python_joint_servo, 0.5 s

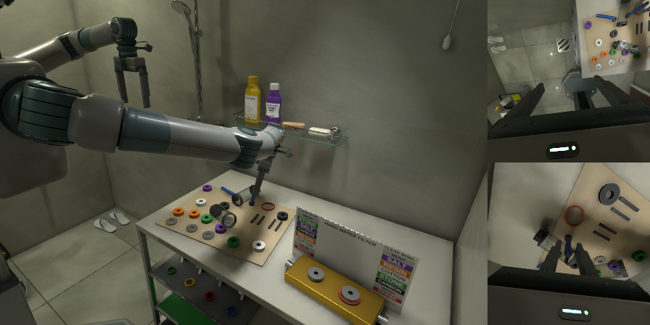R joints 68 33 -74 52 87 -83 80, 725 -316 87, -11 22 -97, -90 -44 0, 38. L joints 105 31 -81 116 -71 99 -92, 490 103 445, 0 0 -100, 0 -100 0, 128. Torso joints 821. Base. Camera -158 -860 678, 75 52 -41, 57 -82 1
right.servo_j([1.185, 0.573, -1.299, 0.911, 1.526, -1.451, 1.402])
right.gripper.move(0.038)
left.servo_j([1.836, 0.541, -1.410, 2.025, -1.236, 1.733, -1.612])
left.gripper.move(0.128)
torso.move(0.821)
base.move(0.000, 0.000, 0.000)

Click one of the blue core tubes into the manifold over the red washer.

right.servo_j([1.185, 0.576, -1.301, 0.922, 1.521, -1.449, 1.411])
right.gripper.move(0.000)
